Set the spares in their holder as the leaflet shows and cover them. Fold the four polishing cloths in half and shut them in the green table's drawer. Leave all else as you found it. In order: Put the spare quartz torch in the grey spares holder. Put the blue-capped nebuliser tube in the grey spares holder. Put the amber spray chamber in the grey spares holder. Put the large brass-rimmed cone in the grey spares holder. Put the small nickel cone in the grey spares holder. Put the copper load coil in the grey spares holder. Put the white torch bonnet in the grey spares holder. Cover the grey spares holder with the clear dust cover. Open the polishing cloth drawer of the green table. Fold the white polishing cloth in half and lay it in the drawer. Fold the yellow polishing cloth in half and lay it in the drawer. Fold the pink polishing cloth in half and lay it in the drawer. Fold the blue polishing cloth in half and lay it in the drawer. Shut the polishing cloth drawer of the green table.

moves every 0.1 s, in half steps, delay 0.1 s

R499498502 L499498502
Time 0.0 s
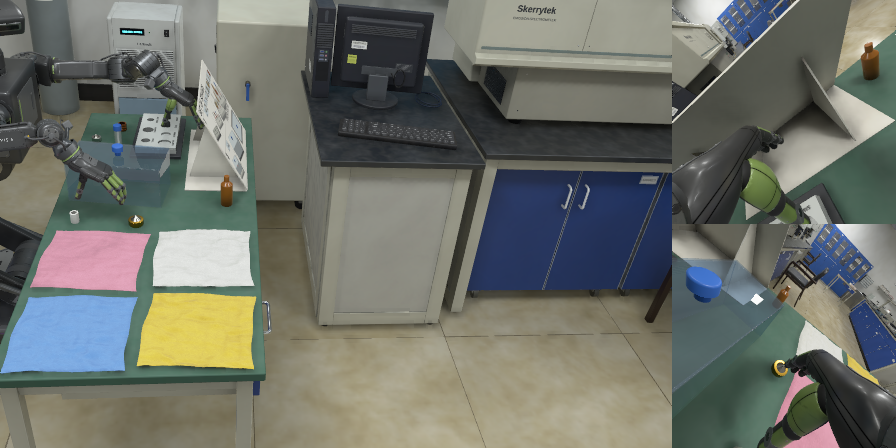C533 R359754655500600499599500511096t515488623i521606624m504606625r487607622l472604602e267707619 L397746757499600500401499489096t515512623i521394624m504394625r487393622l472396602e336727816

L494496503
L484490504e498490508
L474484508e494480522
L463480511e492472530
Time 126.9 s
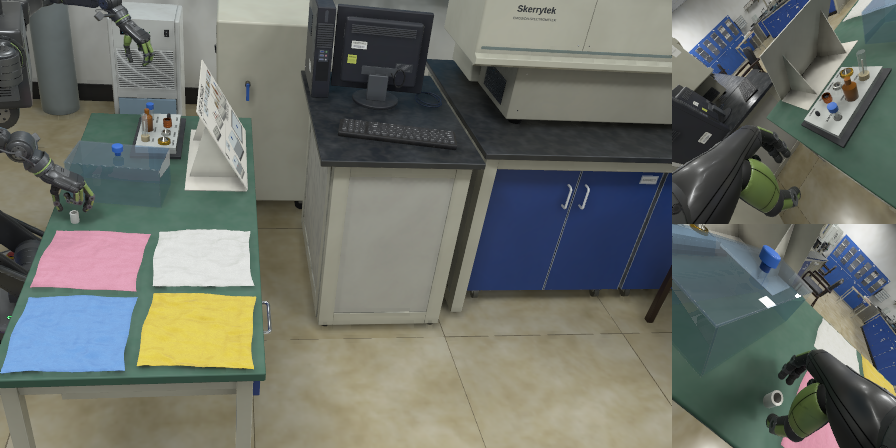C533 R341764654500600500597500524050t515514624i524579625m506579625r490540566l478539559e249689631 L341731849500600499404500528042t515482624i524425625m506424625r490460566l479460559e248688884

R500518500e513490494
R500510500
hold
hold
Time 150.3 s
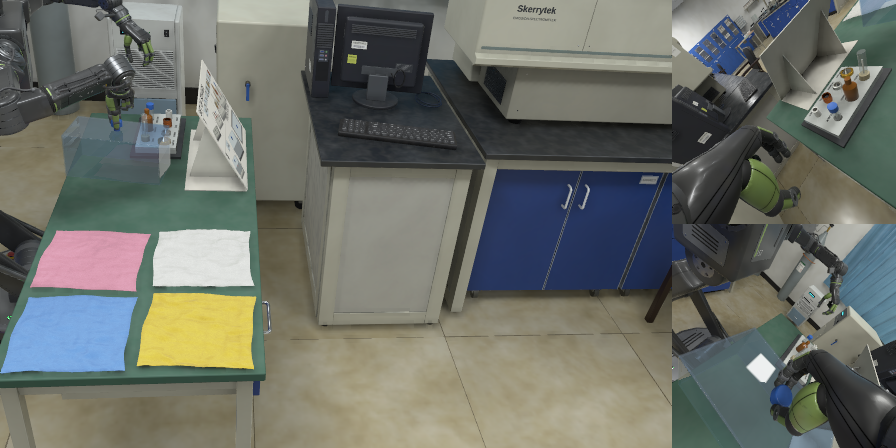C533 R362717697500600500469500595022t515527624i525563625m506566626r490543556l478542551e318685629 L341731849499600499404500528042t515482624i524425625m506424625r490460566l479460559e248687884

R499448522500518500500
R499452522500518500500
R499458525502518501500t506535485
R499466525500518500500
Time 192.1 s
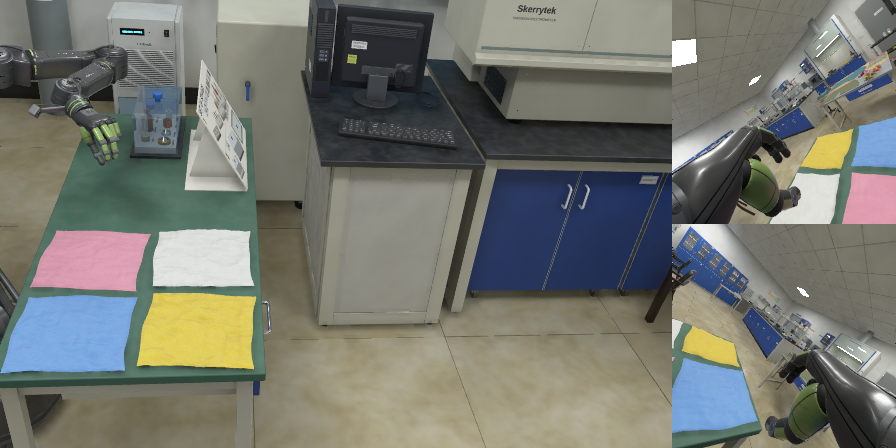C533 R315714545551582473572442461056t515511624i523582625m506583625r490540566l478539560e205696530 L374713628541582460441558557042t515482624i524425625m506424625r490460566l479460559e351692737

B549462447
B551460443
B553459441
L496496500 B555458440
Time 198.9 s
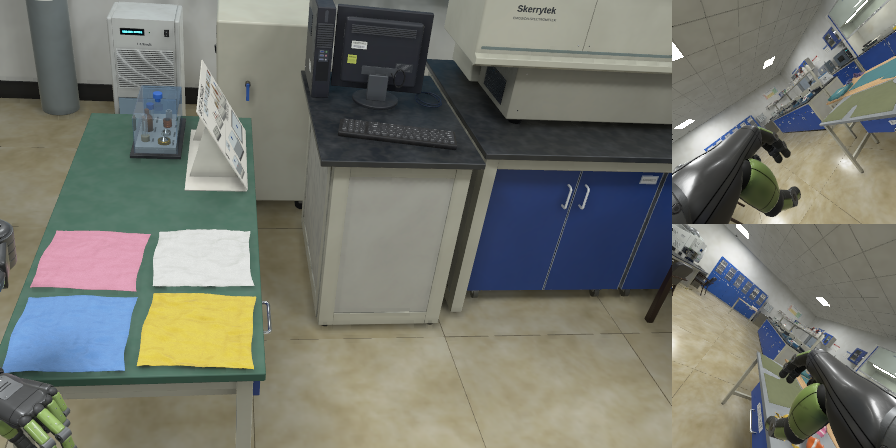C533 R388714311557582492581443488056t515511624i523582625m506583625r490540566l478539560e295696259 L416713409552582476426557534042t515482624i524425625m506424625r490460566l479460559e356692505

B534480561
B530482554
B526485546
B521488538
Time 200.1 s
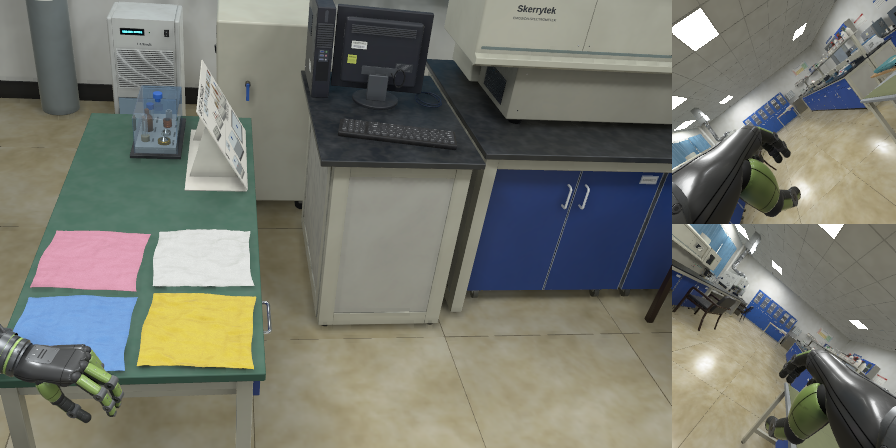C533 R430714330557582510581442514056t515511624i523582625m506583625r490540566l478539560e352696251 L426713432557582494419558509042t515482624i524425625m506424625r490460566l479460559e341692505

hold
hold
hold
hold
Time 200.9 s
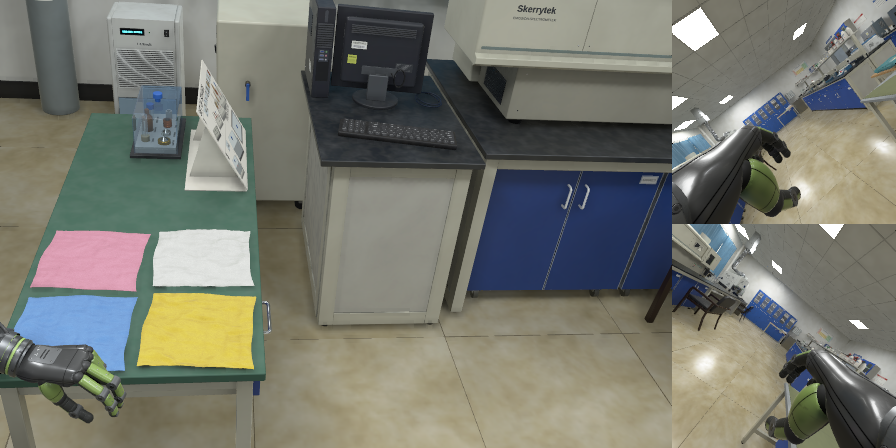C533 R431714330557582510581442514056t515511624i523582625m506583625r490540566l478539560e353696251 L427713432557582494419558509042t515482624i524425625m506424625r490460566l479460559e342692505

B519501501
B522501501
B526501501
B530501501
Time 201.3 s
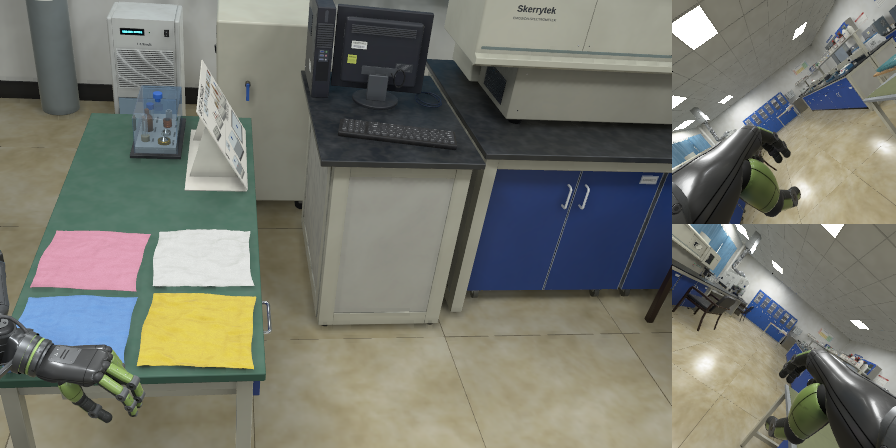C533 R439714331557582510581442514056t515511624i523582625m506583625r490540566l478539560e362696252 L435713433557582494419558509042t515482624i524425625m506424625r490460566l479460559e349692505

B533501502
B536501502
B540502502
B544502502
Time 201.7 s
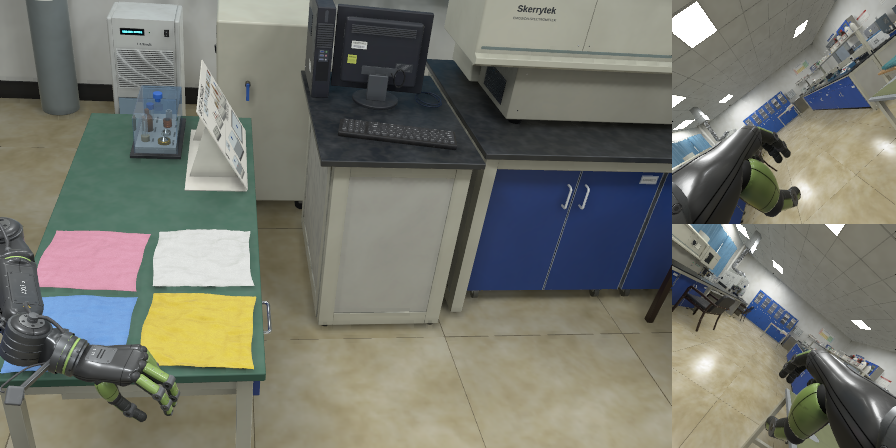C533 R454714333557582510580442514056t515511624i523582625m506583625r490540566l478539560e377696253 L449713435557582494419558508042t515482624i524425625m506424625r490460566l479460559e363692507

B547502502
B549501502
B551502502
B554502503
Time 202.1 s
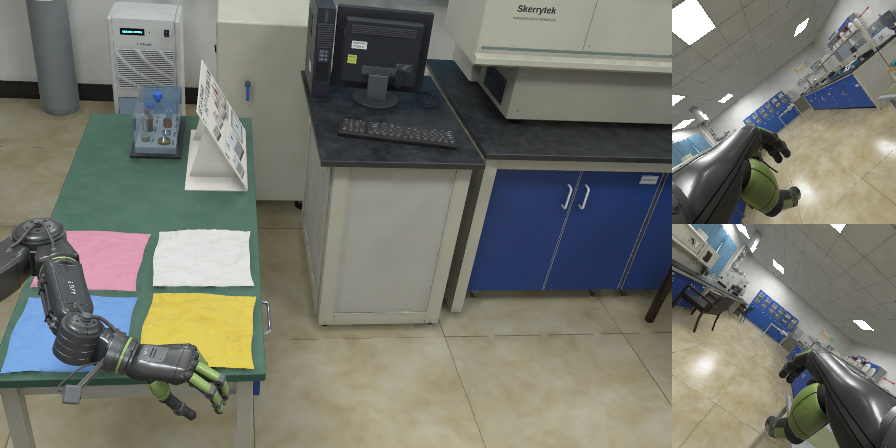C533 R474714335557582511580442515056t515511624i523582625m506583625r490540566l478539560e398696255 L469713437557582495419558508042t515482624i524425625m506424625r490460566l479460559e382692508

B556502503
B558502503
B560502503
B562503503
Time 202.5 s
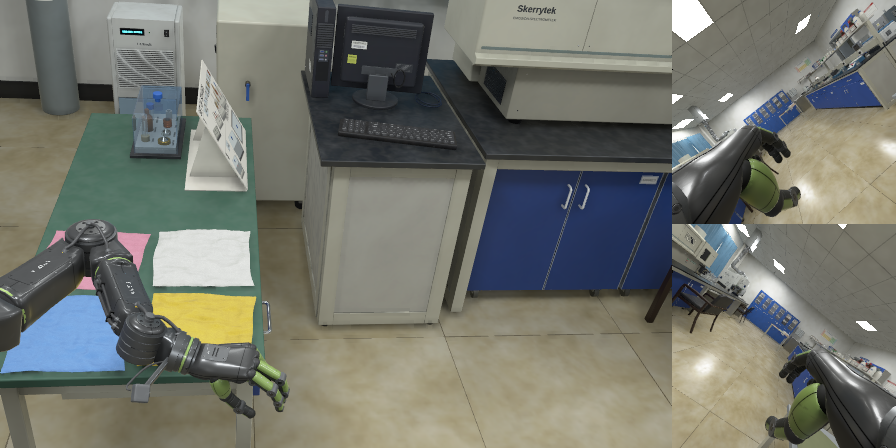C533 R499714338556582511580442516056t515511624i523582625m506583625r490540566l478539560e423696258 L493713440557582495419558507042t515482624i524425625m506424625r490460566l479460559e406692511

B563503503
B564502503
B565502503
B565503503
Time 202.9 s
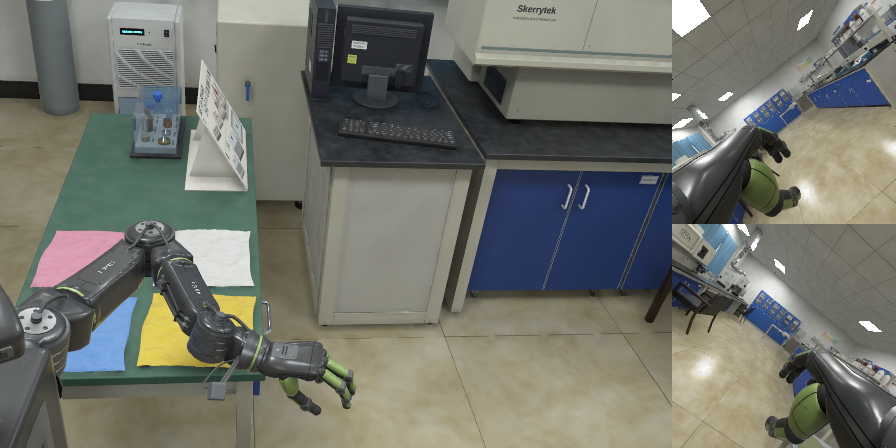C533 R527714342556582512580442516056t515511624i523582625m506583625r490540566l478539560e452696261 L520713444557582496418558506042t515482624i524425625m506424625r490460566l479460559e432692514

B566503503
B566502503
B565502503
R498498499 B565502503
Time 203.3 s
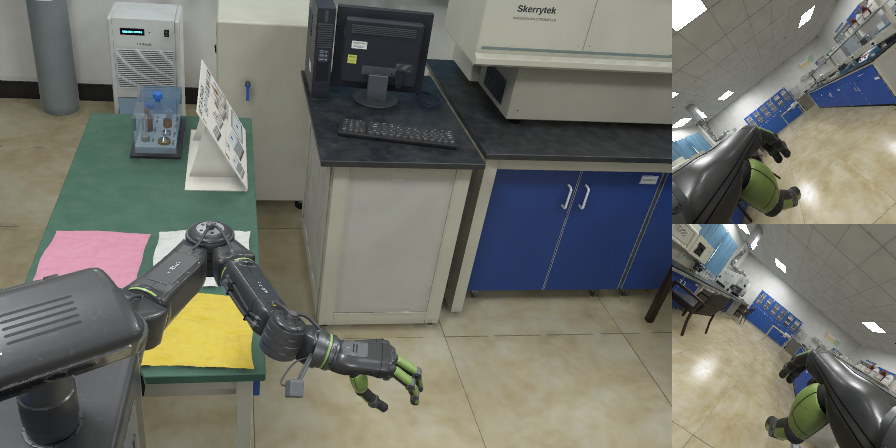C533 R553714346556582512580442517056t515511624i523582625m506583625r490540566l478539560e482696265 L545713448557582496418558506042t515482624i524425625m506424625r490460566l479460559e460692517

B565503503
B564503504
B562502503
B561502503
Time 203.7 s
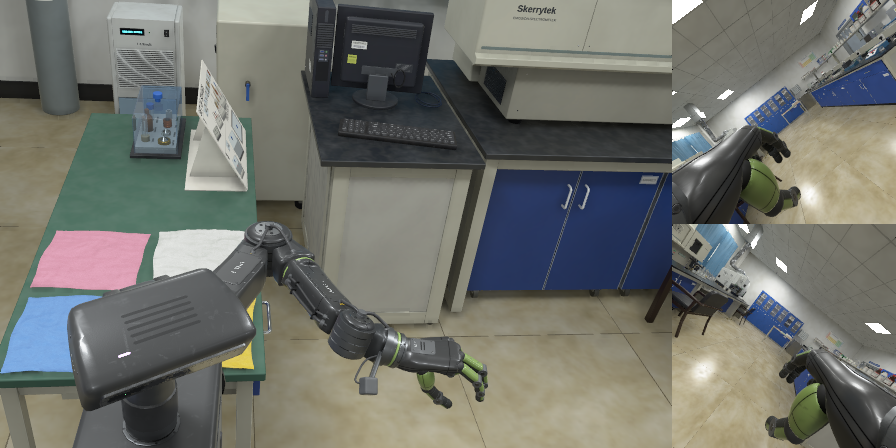C533 R585714351556582513580443518056t515511624i523582625m506583625r490540566l478539560e511696269 L576713453557582497418557505042t515482624i524425625m506424625r490460566l479460559e486692521

B559502503
B557502503
B555502503
B553503502
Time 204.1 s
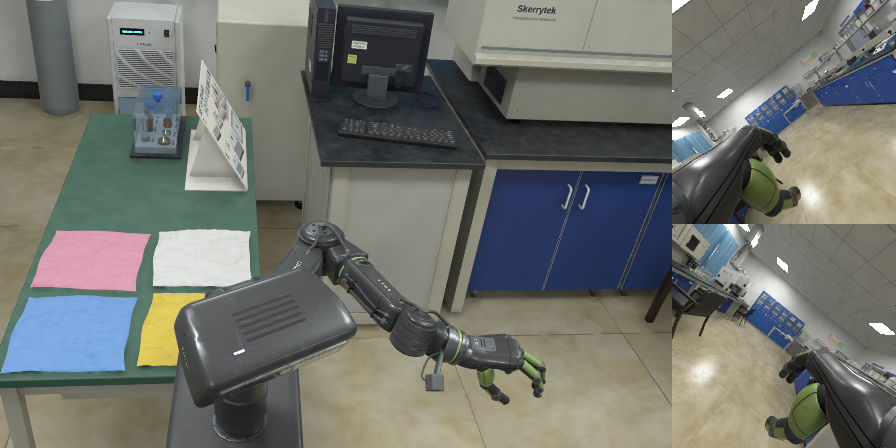C533 R611714355556582513580443519056t515511624i523582625m506583625r490540566l478539560e538696272 L601713457557582497418557504042t515482624i524425625m506424625r490460566l479460559e511692524

B551502502
B549502502
L498498499 B545502503
B542502502
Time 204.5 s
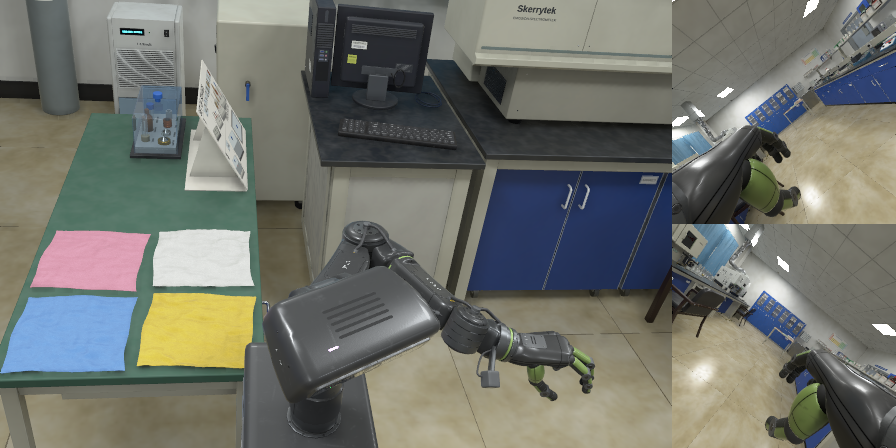C533 R634714360556582514580443519056t515511624i523582625m506583625r490540566l478539560e561696276 L623713461557582498418557503042t515482624i524425625m506424625r490460566l479460559e533692528

B539501502
B536501502
B532501502
B528501501
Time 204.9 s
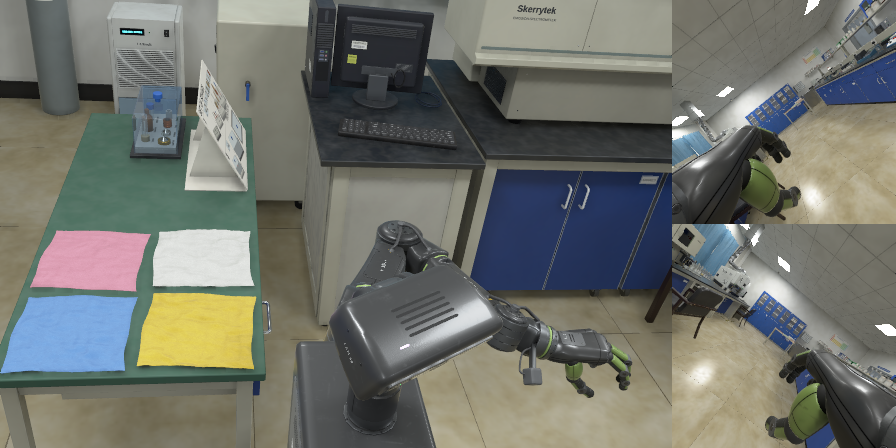C533 R650714362556582514579442520056t515511624i523582625m506583625r490540566l478539560e579696279 L638713464557582498418558503042t515482624i524425625m506424625r490460566l479460559e549692530

B525501501
B521501501
B517500501
B514500500
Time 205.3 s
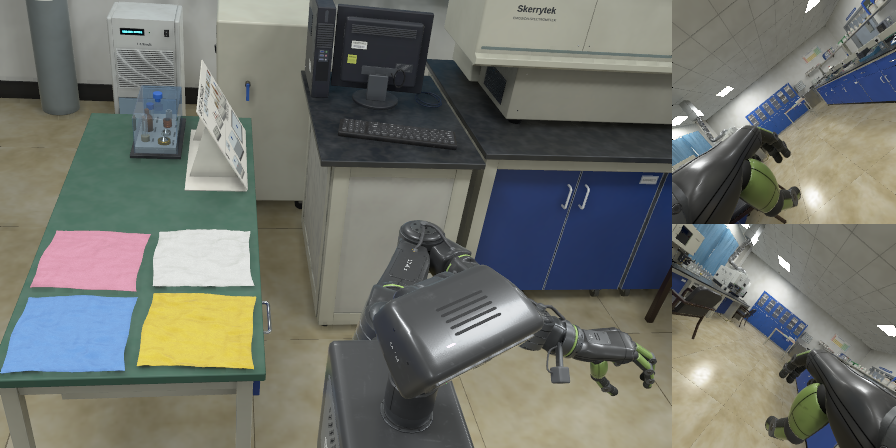C533 R663714365556582514579443520056t515511624i523582625m506583625r490540566l478539560e591696280 L651713467557582498418557503042t515482624i524425625m506424625r490460566l479460559e560692532

B510500500
B505500500
B502500501
B504500505
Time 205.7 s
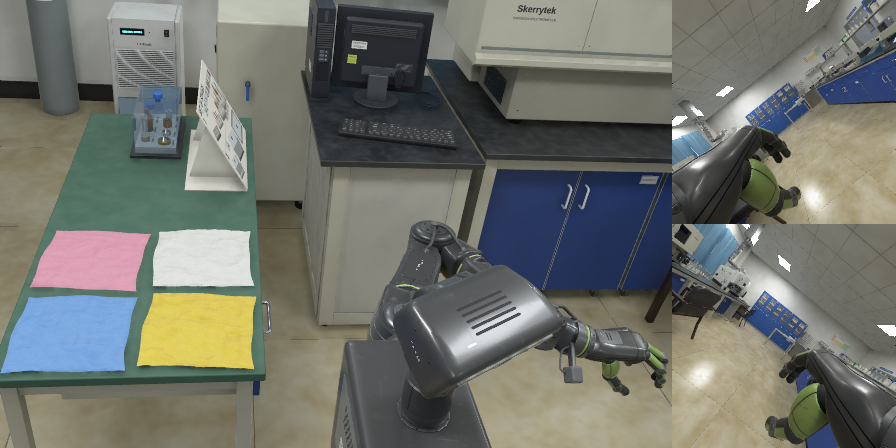C533 R668714365556582514579443520056t515511624i523582625m506583625r490540566l478539560e595696281 L656713467557582498418557503042t515482624i524425625m506424625r490460566l479460559e564692533

B508500510
B514500517
B520500523
B526500528
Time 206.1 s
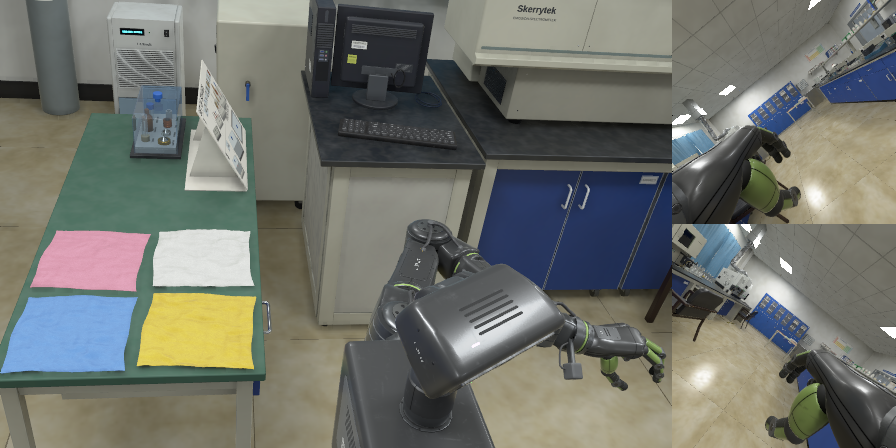C533 R671714369556582516578442522056t515511624i523582625m506583625r490540566l478539560e602696283 L656713471558582500418558500042t515482624i524425625m506424625r490460566l479460559e564692534

B530500533
B534500539
B538500544
B543500549
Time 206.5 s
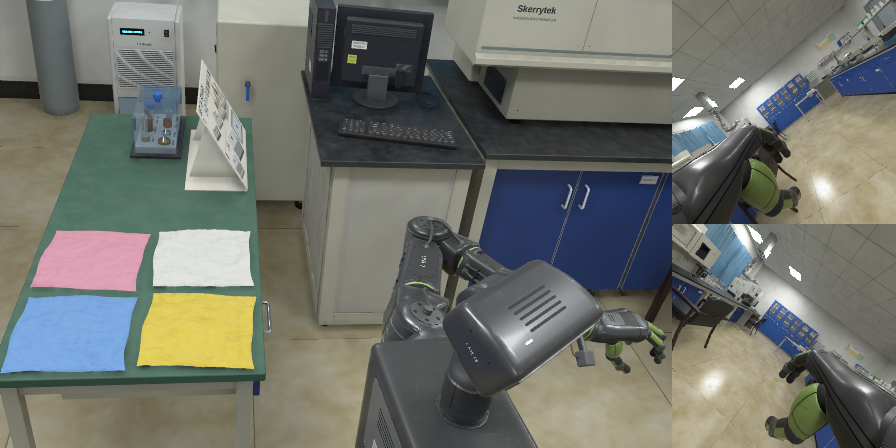C533 R687714385553582521576442530056t515511624i523582625m506583625r490540566l478539560e626696292 L662713484557582506419558492042t515482624i524425625m506424625r490460566l479460559e563692537

B547500553
B550501558
B553501561
B556501564
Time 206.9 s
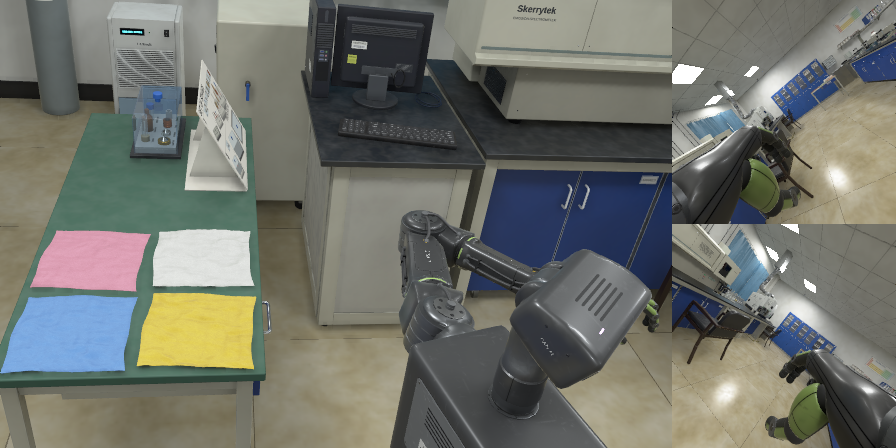C533 R707714412549582530570442542056t515511624i523582625m506583625r490540566l478539560e663696311 L667713506556582515421558479042t515482624i524425625m506424625r490460566l479460559e561692543

B559502566
B560502569
B562502571
B563502573
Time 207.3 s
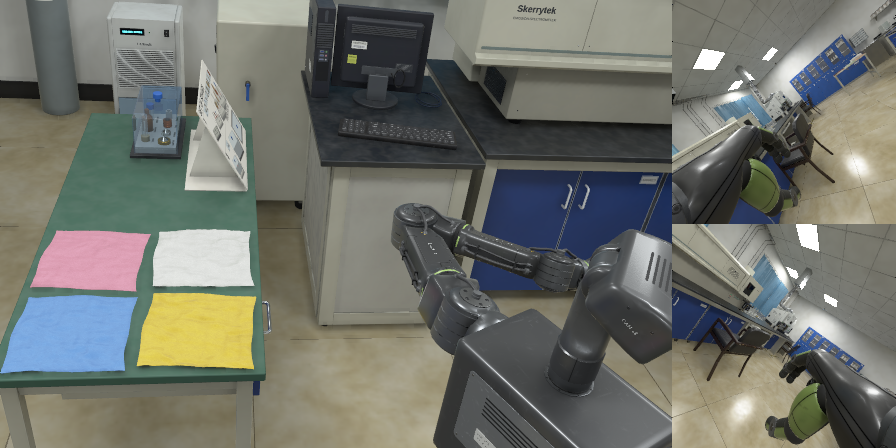C533 R727714450542582539560442555056t515511624i523582625m506583625r490540566l478539560e703696342 L668713534551582526427558464042t515482624i524425625m506424625r490460566l479460559e557692549

B564502573
B564502573
B564502573
B564502573
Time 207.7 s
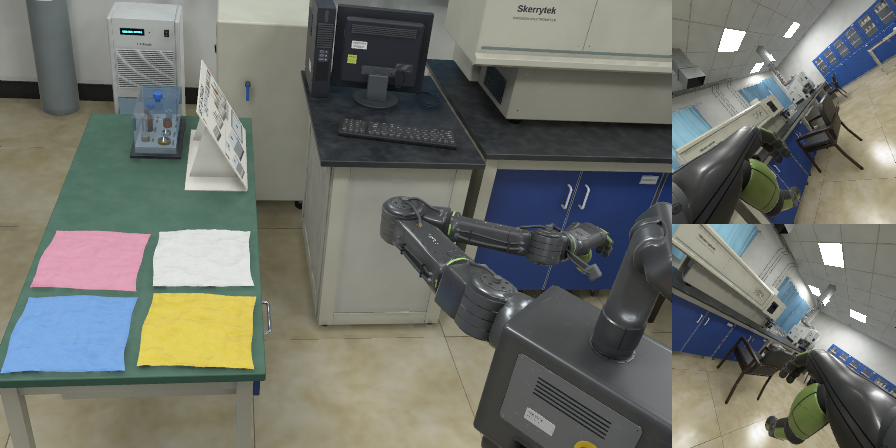C533 R739714497532582547547443567056t515511624i523582625m506583625r490540566l478539560e740696386 L663713565544582537437557448042t515482624i524425625m506424625r490460566l479460559e551692555

B563502571
B561501569
B558501567
B556502565
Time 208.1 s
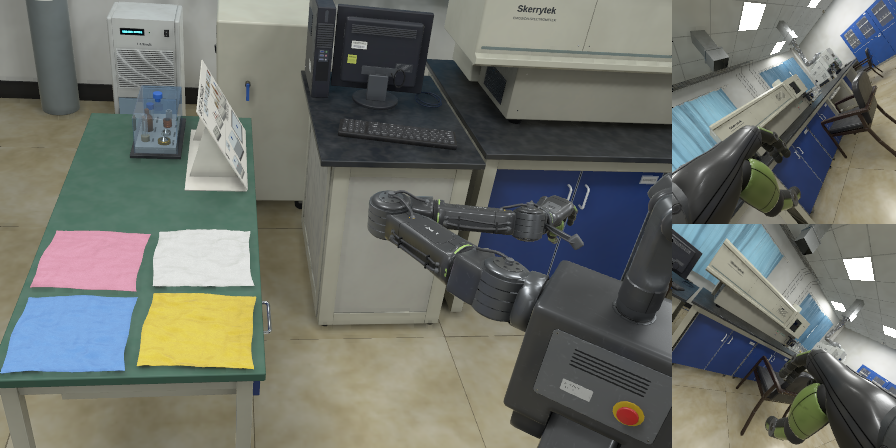C533 R740714544521582553531443576056t515511624i523582625m506583625r490540566l478539560e766696436 L651713594535582545449557436042t515482624i524425625m506424625r490460566l479460559e544692559

B554502562
B551501558
B548500554
B544500550
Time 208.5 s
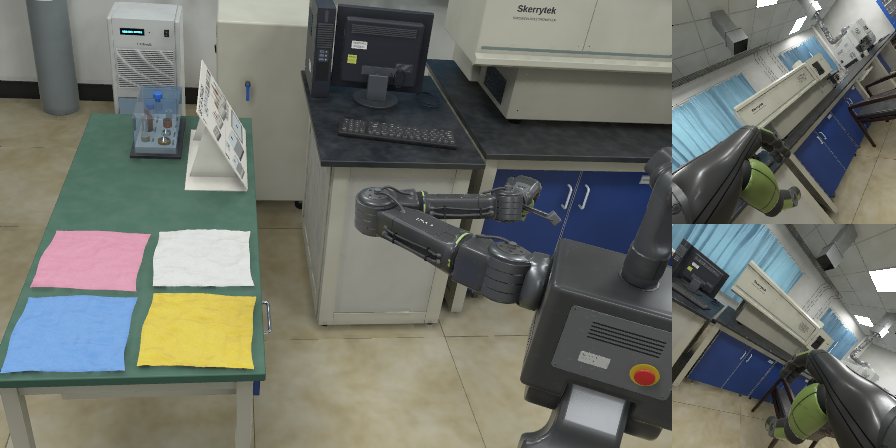C533 R733714584511582556516443580056t515511624i523582625m506583625r490540566l478539560e778696482 L636713616526582551463557427042t515482624i524425625m506424625r490460566l479460559e537692562

B539500545
B535500541
B531500535
B526500530
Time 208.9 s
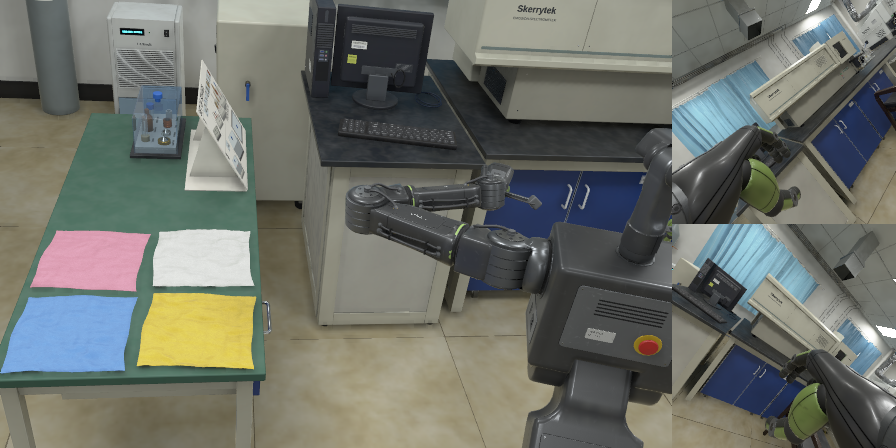C533 R723714612503582557504443582056t515511624i523582625m506583625r490540566l478539560e782696518 L622713631519582554473557423042t515482624i524425625m506424625r490460566l479460559e532692563

B521500524
B516500518
B510500512
B505500506
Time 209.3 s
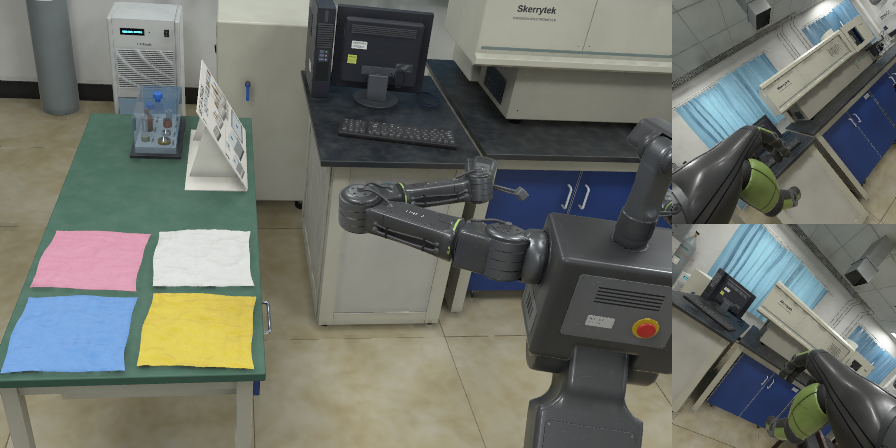C533 R715714627498582557498443582056t515511624i523582625m506583625r490540566l478539560e782696538 L614713638514582556479557421042t515482624i524425625m506424625r490460566l479460559e529692563

B502499503
B502498506
B504496512
B507494519
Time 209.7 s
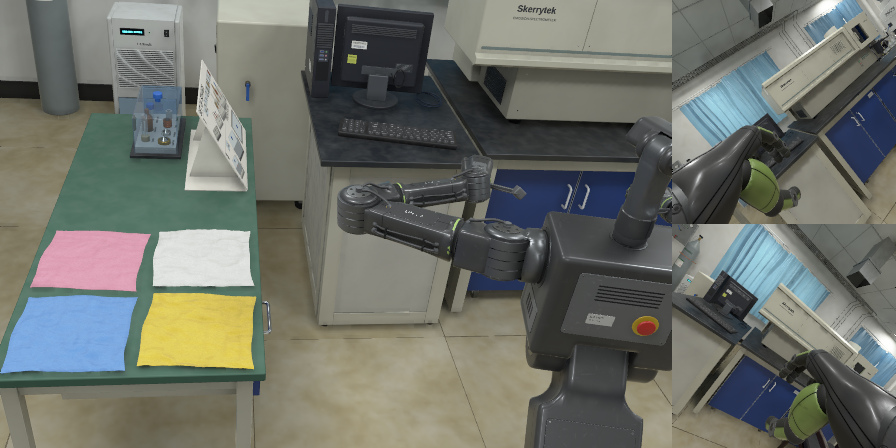C533 R714714629497582558497442582056t515511624i523582625m506583625r490540566l478539560e782696542 L612713638513582556481558421042t515482624i524425625m506424625r490460566l479460559e529692562

B509492525
B512491531
B514489537
B516487543
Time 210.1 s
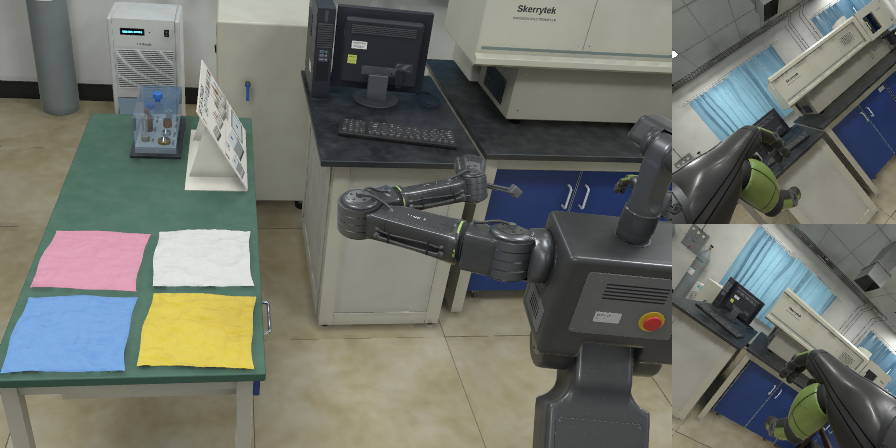C533 R709714636494582557492442581056t515511624i523582625m506583625r490540566l478539560e783696555 L607713638510582557486558419042t515482624i524425625m506424625r490460566l479460559e529692557

B517486548
B519485553
B521484558
B523483562
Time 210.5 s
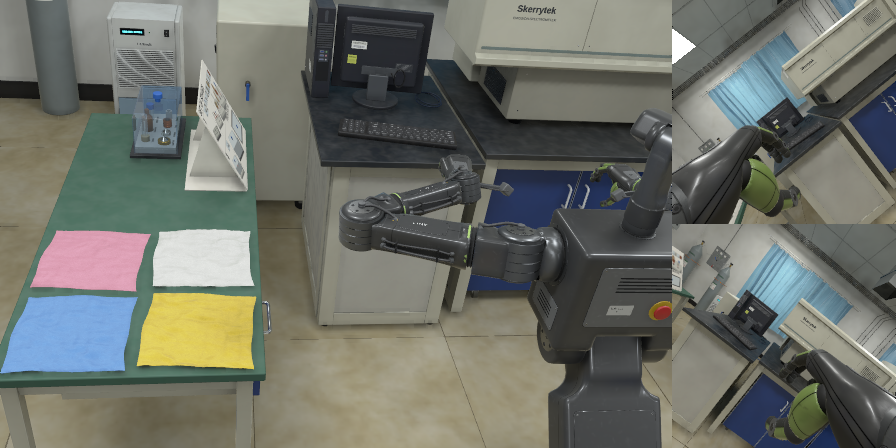C533 R696714651485582556479442579056t515511624i523582625m506583625r490540566l478539560e781696580 L594713638501582558498558418042t515482624i524425625m506424625r490460566l479460559e530692546

B525481566
B527480570
B528479574
B528479576
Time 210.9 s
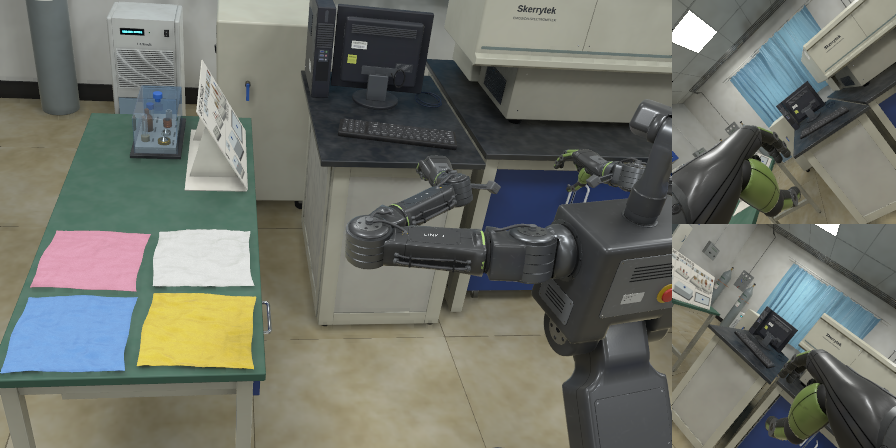C533 R675714667474582551464442573056t515511624i523582625m506583625r490540566l478539560e773696615 L579713634489582557515558420042t515482624i524425625m506424625r490460566l479460559e534692531

B529478579
B530478581
B531477583
B532477583
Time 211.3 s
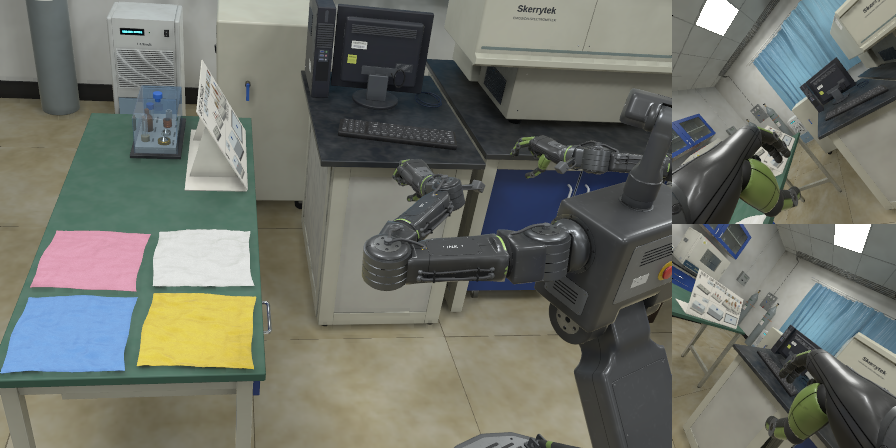C533 R648714680463582544447442562056t515511624i523582625m506583625r490540566l478539560e755696653 L561713625476582552534558425042t515482624i524425625m506424625r490460566l479460559e543692514

B532477584
B532477584
B531477584
B531477583
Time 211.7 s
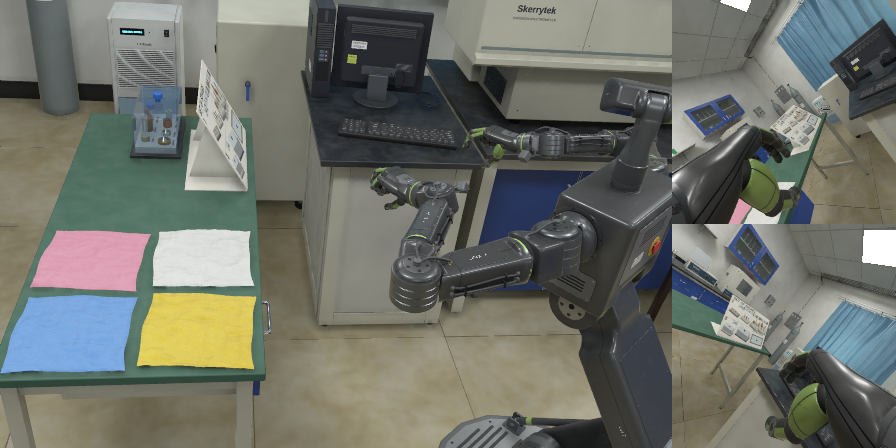C533 R615714687453582533433443547056t515511624i523582625m506583625r490540566l478539560e725696688 L546713612464582545551558436042t515482624i524425625m506424625r490460566l479460559e556692500

B531477582
B530478580
B529479578
B529479576
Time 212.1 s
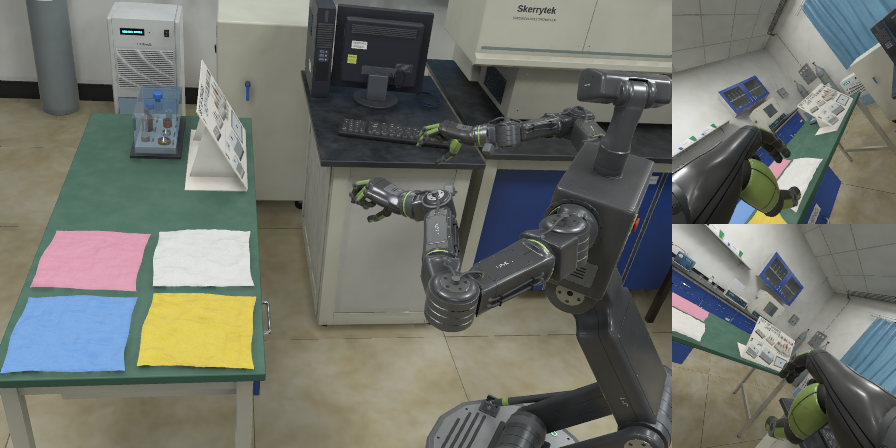C533 R582714685446582520423443529056t515511624i523582625m506583625r490540566l478539560e689696714 L534713595454582534566557451042t515482624i524425625m506424625r490460566l479460559e572692489

B527480572
B526481569
B524482565
B522482561
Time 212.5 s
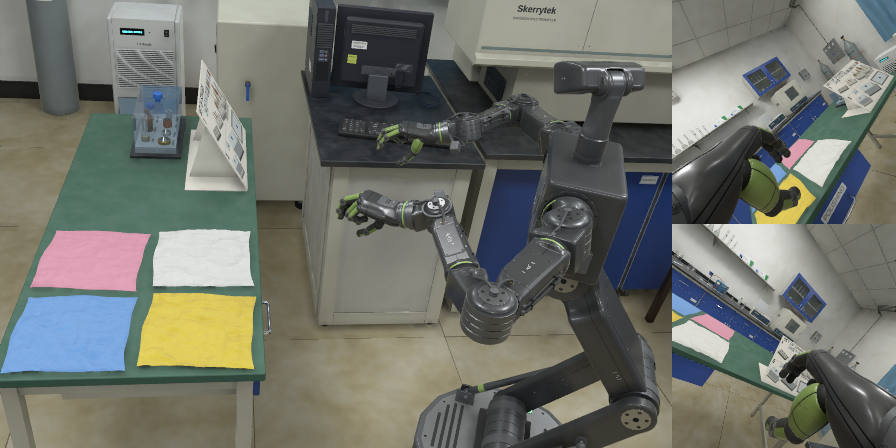C533 R554714677443582507419443511056t515511624i523582625m506583625r490540566l478539560e652696728 L527713578447582523575557467042t515482624i524425625m506424625r490460566l479460559e588692483

B520484556
B519485551
B517487546
B515488541
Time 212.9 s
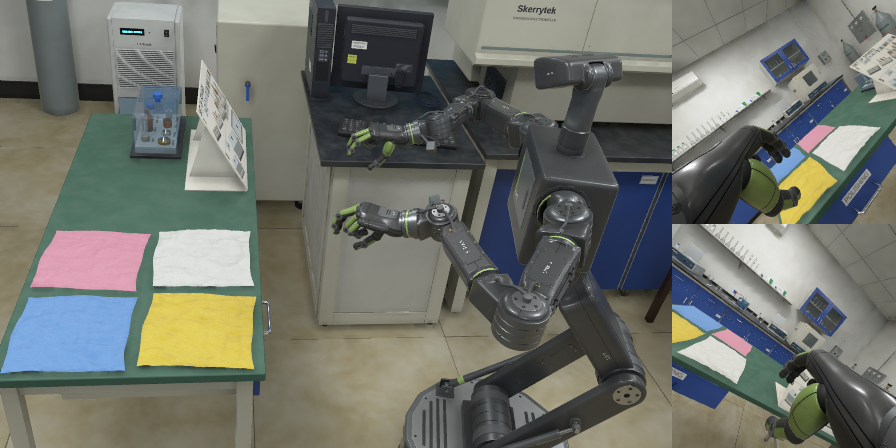C533 R535714666443582497418442497056t515511624i523582625m506583625r490540566l478539560e622696734 L525713564444582513579558481042t515482624i524425625m506424625r490460566l479460559e601692481

B513490535
B511491529
B508493523
B506495517
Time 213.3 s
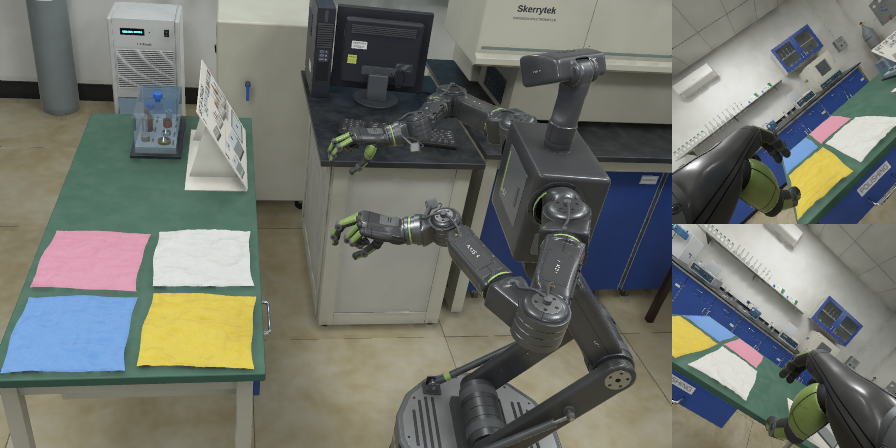C533 R523714657443582491419443488056t515511624i523582625m506583625r490540566l478539560e602696734 L525713555443582507581557490042t515482624i524425625m506424625r490460566l479460559e610692481

B504497511
hold
hold
hold
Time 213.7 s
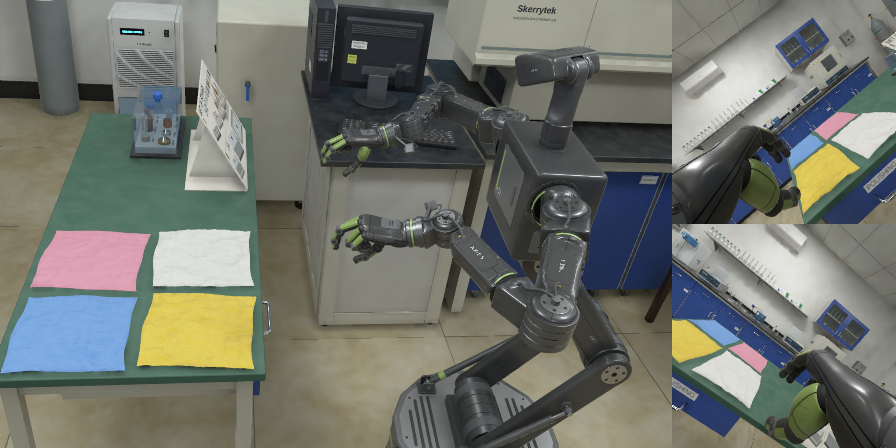C533 R519714654444582489420443485056t515511624i523582625m506583625r490540566l478539560e596696734 L525713552443582505581557493042t515482624i524425625m506424625r490460566l479460559e612692481

hold
hold
hold
R502504501e500506500 L502504501e500506500
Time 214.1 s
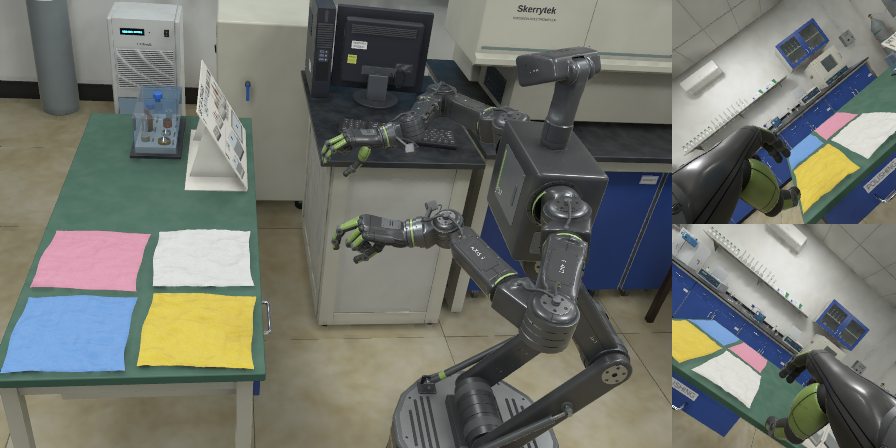C533 R520714654443582489420442485056t515511624i523582625m506583625r490540566l478539560e596696734 L525713552443582505581558493042t515482624i524425625m506424625r490460566l479460559e612692481

R503518499e500520500 L503518499e500520500
R503532499e500534500 L503532499e500534500
R503544499e500542500 L503542499e500542500
R502548501e500546500 L502548501e500546500
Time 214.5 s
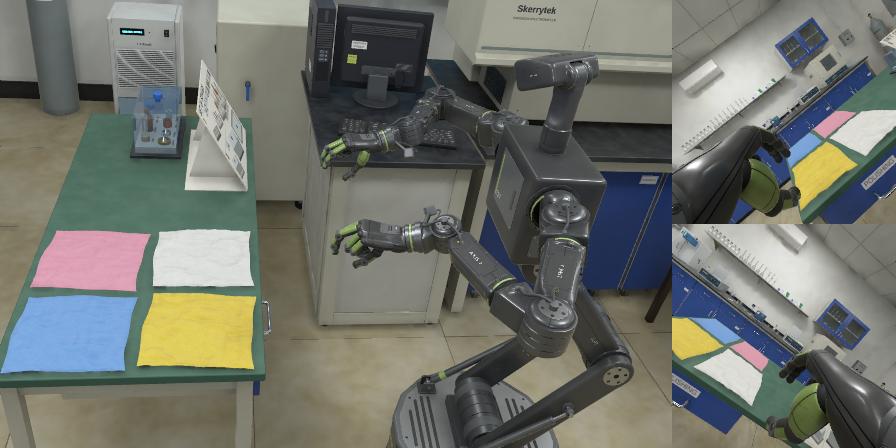C533 R519719654444582489420443485056t515511624i523582625m506583625r490540566l478539560e596700734 L525718552443582505582557492042t515482624i524425625m506424625r490460566l479460559e612696481

R502546501e500548500 L502548501e500548500
R502542501e500546500 L503542499e500546500
R503542499e500544500 L503540499e500544500
R503542499e500544500 L503542499e500544500
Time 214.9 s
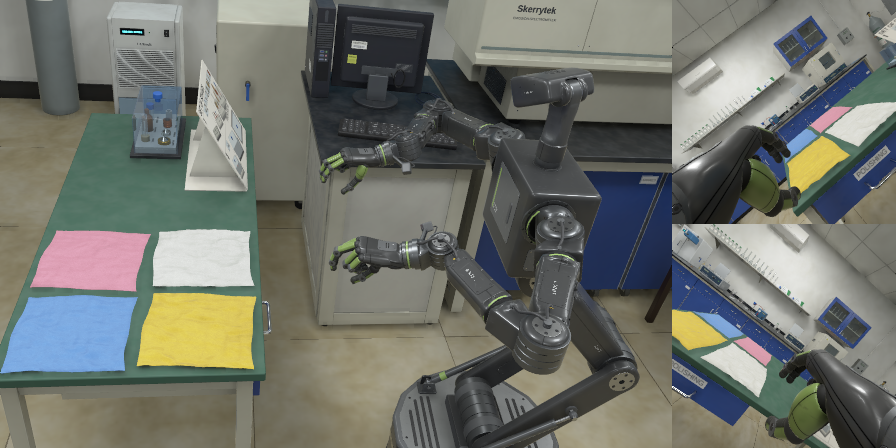C533 R519729654444582489420443485056t515511624i523582625m506583625r490540566l478539560e596710734 L525728552443582505581557492042t515482624i524425625m506424625r490460566l479460559e612706481

R503542499e500544500 L502542501e500544500
R502538501e500542500 L502538501e500542500
R502536501e500540500 L500538500e500540500
R502534501e500538500 L503534499e500538500
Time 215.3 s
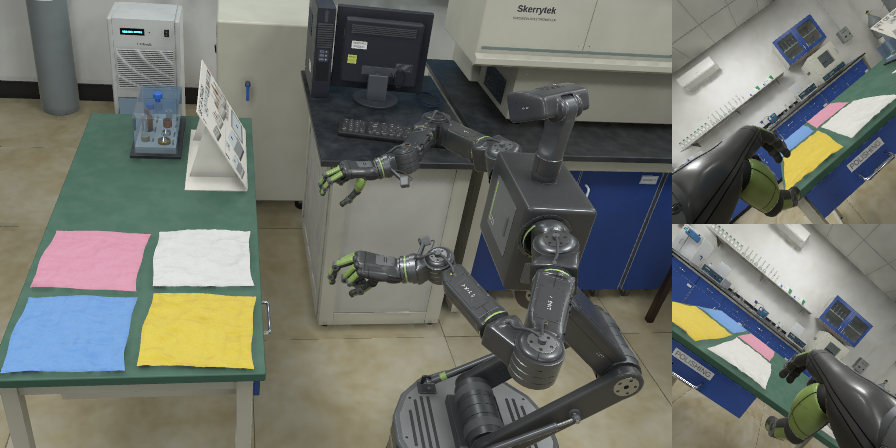C533 R519739654444582489420442485056t515511624i523582625m506583625r490540566l478539560e596720734 L525738552443582505581558492042t515482624i524425625m506424625r490460566l479460559e612716481

R502522501e498530499 L503520499e500530500
L500506500
L500500500
hold
